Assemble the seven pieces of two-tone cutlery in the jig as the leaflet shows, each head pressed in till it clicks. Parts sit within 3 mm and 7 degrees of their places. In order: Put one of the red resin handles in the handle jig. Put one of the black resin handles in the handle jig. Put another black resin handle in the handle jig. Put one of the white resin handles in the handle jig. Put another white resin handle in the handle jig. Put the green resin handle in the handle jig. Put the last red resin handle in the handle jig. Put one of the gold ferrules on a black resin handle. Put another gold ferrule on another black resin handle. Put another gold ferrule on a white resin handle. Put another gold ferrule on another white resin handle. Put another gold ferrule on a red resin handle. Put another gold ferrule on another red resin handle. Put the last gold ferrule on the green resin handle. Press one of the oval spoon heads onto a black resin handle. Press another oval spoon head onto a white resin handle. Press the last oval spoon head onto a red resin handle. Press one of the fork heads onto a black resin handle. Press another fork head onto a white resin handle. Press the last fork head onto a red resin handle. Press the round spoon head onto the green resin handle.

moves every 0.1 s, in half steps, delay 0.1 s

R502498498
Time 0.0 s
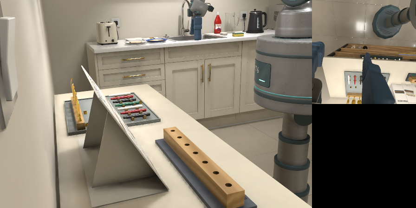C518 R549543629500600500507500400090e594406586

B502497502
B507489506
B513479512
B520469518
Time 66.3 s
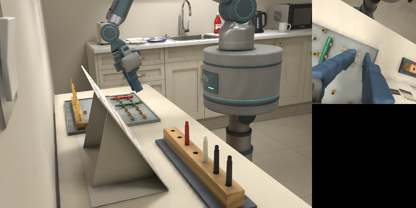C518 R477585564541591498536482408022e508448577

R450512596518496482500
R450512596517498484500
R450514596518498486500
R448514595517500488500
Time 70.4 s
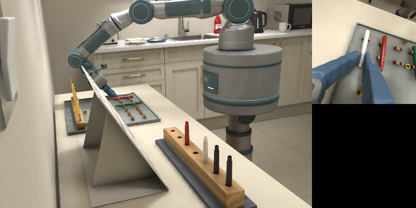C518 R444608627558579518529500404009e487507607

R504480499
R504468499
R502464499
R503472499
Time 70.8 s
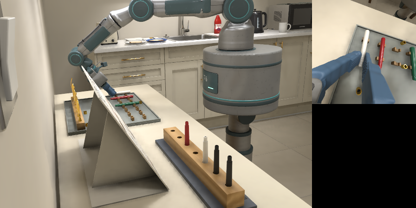C518 R444605627558579518529500404009e487503607

hold
hold
hold
hold
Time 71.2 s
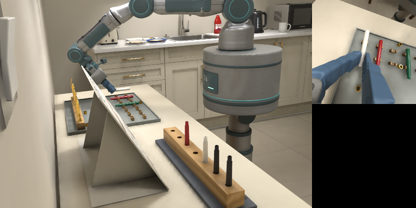C518 R444602627558579518529500404009e487501607

R503478499
R503456499499502502500
R503430499498504506500
R502410499495504511500
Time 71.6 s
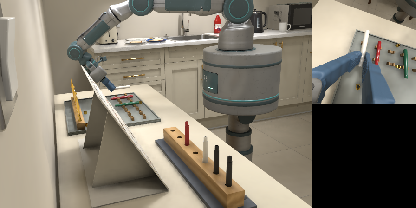C518 R444598627558580517529500404009e488497607

R501398496491506516500
R500394494490508520500
R500398494491508523500
R500404492492508523500
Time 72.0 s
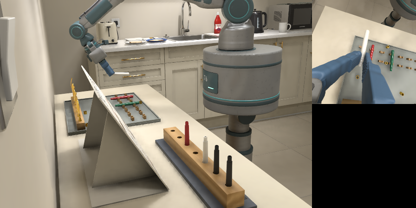C518 R443577626549587511525498403009e494472608

R507418479491506520500
R516432461489504518500
R527448439490500516500
R535460422488498516500
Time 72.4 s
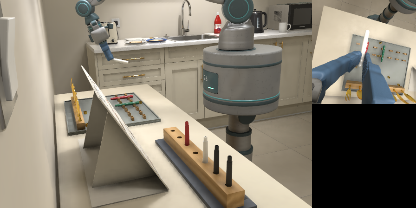C518 R445560622534594502521495402009e504451608

R540474411488498516500
R543486404486500515500
R545494400486500515500
R545496400486500515500
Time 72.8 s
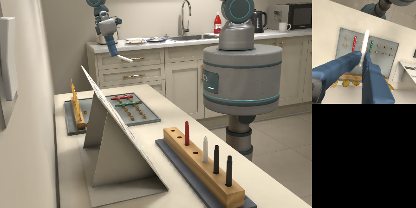C518 R452554603523597495523489403009e516436601

R546496399487500517500
R545496398487502517500
R544496400489502518500
R544498400488500520500
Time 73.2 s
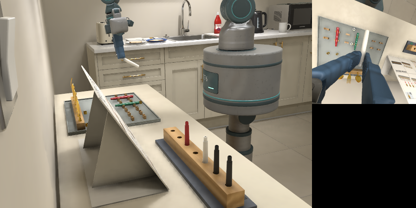C518 R462554581510598486525484405009e526427593

R545498400490500520500
R545496402490500520500
R543496402490498520500
R543498402492498521500
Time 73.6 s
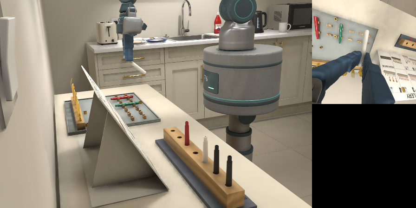C518 R471554559496598479527481406009e537420586

R543498402494496521500
R544496402494494521500
R543496402494494521500
R543496400494494521500
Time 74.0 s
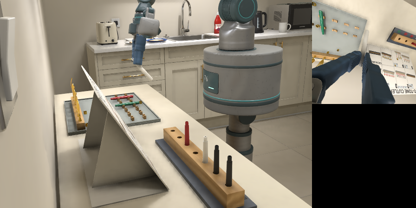C518 R480554538481595475533482407009e546417577

R542496400493494521500
R543494400495492522500
R542492400495492521500
R543492398494492521500
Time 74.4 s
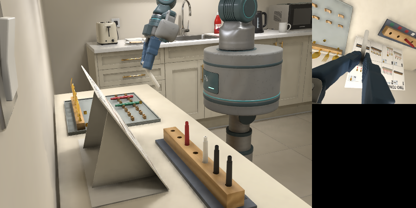C518 R490554516467590471540485409009e553417568

R543492397494490521500
R543490397496492522500
R543492399496492520500
R545492400494492519500
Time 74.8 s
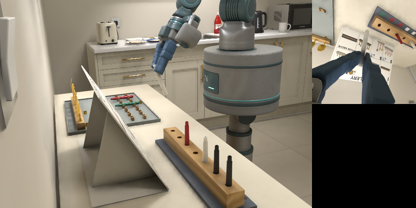C518 R499553495454583467546490412009e559419556

R544492401492494521500
R543494403492494521500
R543496403491494518500
R543498403492496516500
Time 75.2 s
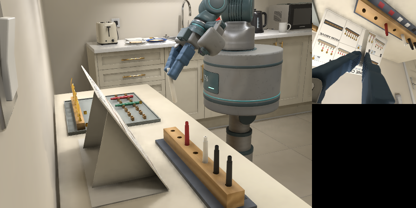C518 R508553473444574462551494414009e565424543

R543504405491496516500
R542514411492496514500
R535528426494498510500
R529538441495498509500
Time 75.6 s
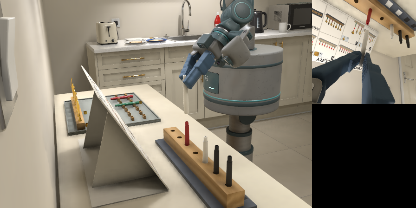C518 R518555451437565457554496416009e571433529

R519550463
R512558479
R504554493500500500500
R502544501
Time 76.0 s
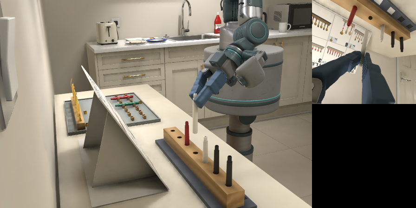C518 R522566441435561455554496416009e573444518

R502530504
R502520504
hold
R501500503
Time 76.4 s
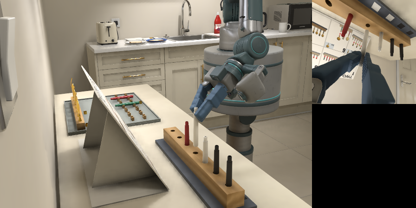C518 R522574441435561455554496416009e573450514

hold
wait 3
R501498505
hold
R500496504
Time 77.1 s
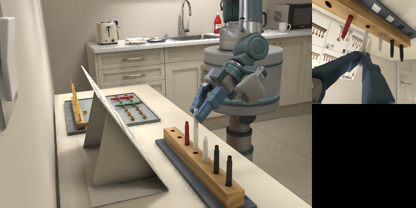C518 R522574442435562455554496416009e573450514

hold
hold
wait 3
R502506504497500501500
R501514505496500500500
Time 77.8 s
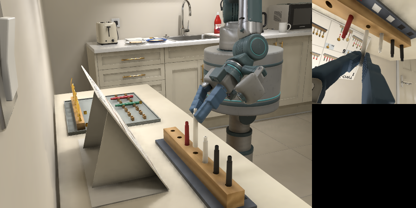C518 R522574442435561455554496416009e573450514

R501518505496500500500
R500516504
R501522503
R501528503
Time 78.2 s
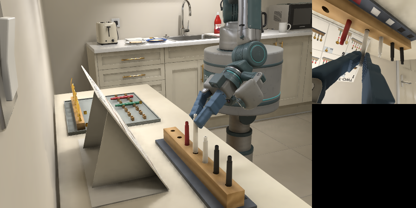C518 R522579442435561454554494416009e572453512

R501534503
R502534501
R504526502
R503516504
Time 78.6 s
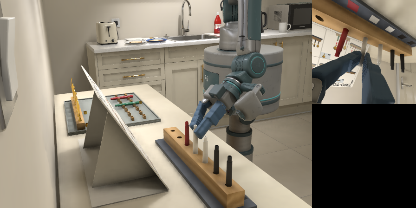C518 R522587442435561454554494416009e571459508

R501506503498498499500
hold
hold
hold
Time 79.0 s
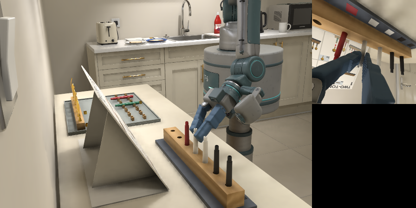C518 R522588442436561453555494417009e571461507

R501498503500500500515
R501498503500500500513
hold
hold
R507492504
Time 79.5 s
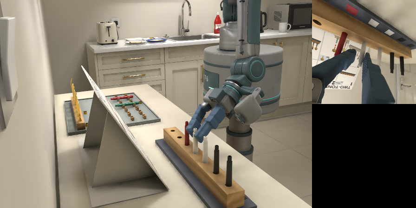C518 R522589442436561453555494417022e571461507

R514484508
R520472513
R523462524
R514462533501502498500
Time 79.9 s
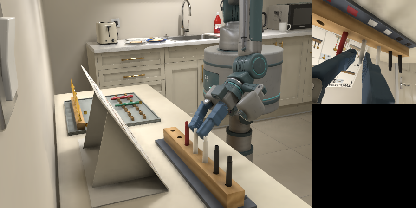C518 R525586443436561453555494417022e573458508

R495476538504502497500
R474492552507502490500
R462502573512504482500
R456506588514506475500
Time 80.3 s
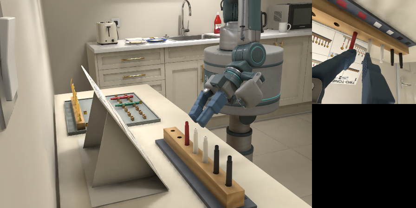C518 R524581452437564456554494416022e571451513

R457508593513506471500
R457508590514506469500
R460508587512506468500
R461508583511506468500
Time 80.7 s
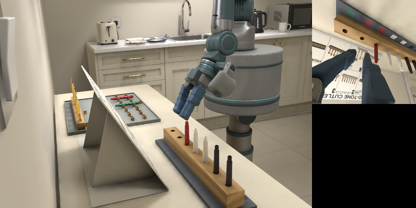C518 R514583471451580465549492413022e559442524

R463510582511506468500
R464508578510504467500
R466508579510504467500
R464508578510504467500
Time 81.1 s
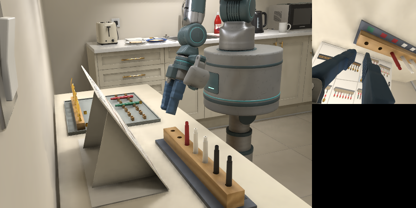C518 R505585488471592474543488411022e545438535

R466508581509504467500
R466510583511504468500
R465508583512502468500
R464508583512500468500
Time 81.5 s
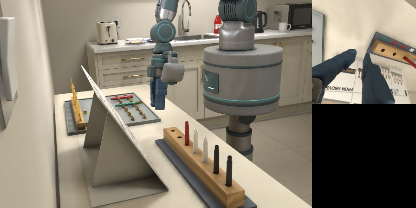C518 R497587505494598481538484409022e533439546

R464506583512500468500
R462506582514498469500
R461506584516496470500
R459506587516496470500
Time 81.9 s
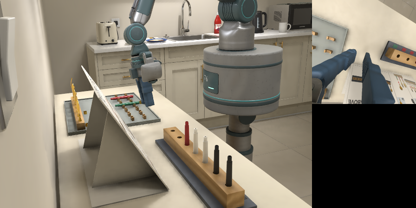C518 R489589523518598490534484407022e520444555

R458504589518496471500
R457504590518496473500
R455506592520496473500
R454506595521498476500
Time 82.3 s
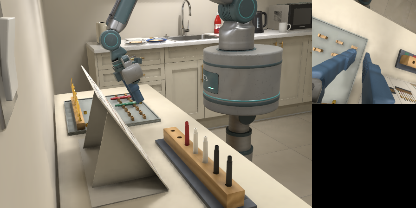C518 R479590542539592503534488407022e507455563

R454506595520500478500
R453506593518502482500
R451510591517504485500
R456510584512504492500
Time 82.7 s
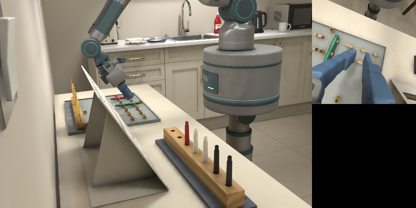C518 R468592563555582515532496405022e497470571

R462512574508504496500
R469512557
R477514541
R484514526
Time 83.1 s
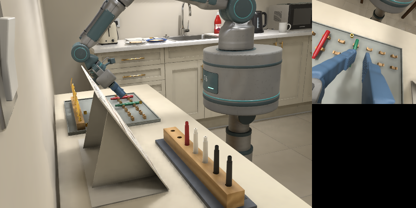C518 R459595580559579517529500404022e491480580

R493514517
R498508508
R499502502
hold
